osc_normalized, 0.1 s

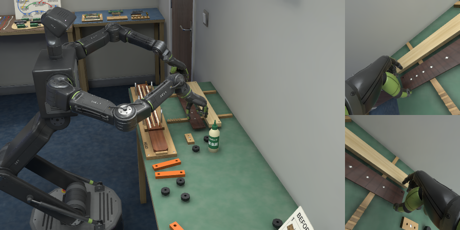R 646 -199 62, 2 -1 -100, 100 3 2, 44, tips 15 7 125, 15 87 126, 6 44 74, -10 40 66, -21 39 60. L 639 219 64, 2 1 -100, -100 -2 -2, 44, tips 15 -6 124, 15 -87 125, 6 -44 74, -10 -40 66, -21 -39 59. Base. Camera 276 -1684 916, 15 86 -48, 99 -17 0

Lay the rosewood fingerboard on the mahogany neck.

[0.001, -0.001, -0.017, 0.000, 0.000, 0.000, 0.08, 0.000, 0.000, 0.000, 0.000, 0.000, 0.000, 0.000, 0.000, 0.000, 0.000, 0.000, 0.000, 0.000, 0.000, 0.000, 0.000, 0.002, -0.019, 0.000, 0.000, 0.000, 0.08, 0.000, 0.000, 0.000, 0.000, 0.000, 0.000, 0.000, 0.000, 0.000, 0.000, 0.000, 0.000, 0.000, 0.000, 0.000, 0.000, 0.000, 0.000]
